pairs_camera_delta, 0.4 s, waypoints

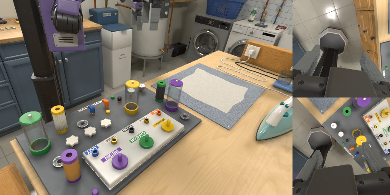R 11 -279 698, -8 82 57, 29 56 -77, 94. L -53 -404 1045, -8 82 56, 30 56 -77, 94. Base. Camera 509, 8 -82 -56

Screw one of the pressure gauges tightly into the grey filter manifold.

R: position x=+3 y=-2 z=+3 rotation rx=-0.2 ry=-0.1 rz=+0.1 | L: position x=+2 y=+0 z=+2 rotation rx=-0.2 ry=-0.1 rz=+0.0 | base forward=-36 left=+1 turn_left=-4.3
